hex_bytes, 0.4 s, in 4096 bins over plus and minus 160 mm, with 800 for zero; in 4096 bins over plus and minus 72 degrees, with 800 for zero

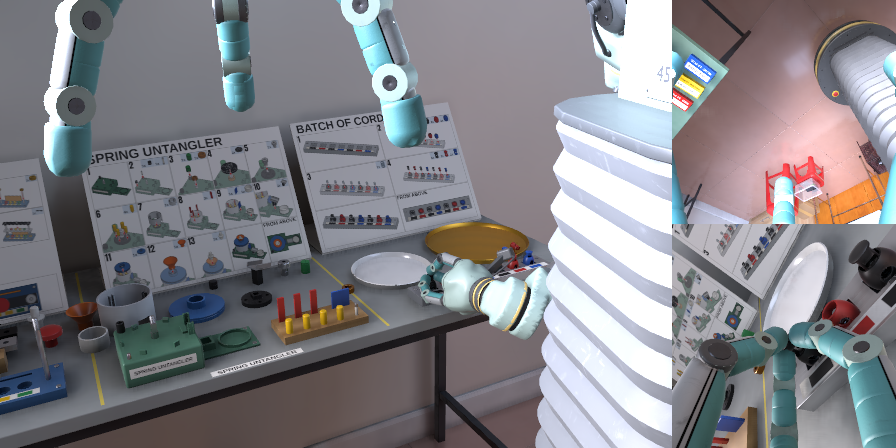R 153 506 1087, -41 15 90, 6 99 -14, 6, tips 0 -5 147, 11 7 146, -12 7 146. L -49 57 316, 0 100 0, -15 0 99, 142, tips 0 82 147, 71 -41 147, -71 -41 147. Base. Camera 553, -2 34 94, 100 5 0

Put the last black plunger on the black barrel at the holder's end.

800800800800800800FC5800800800818808802800800800800800800800800800000800800800800800800800800800800800800
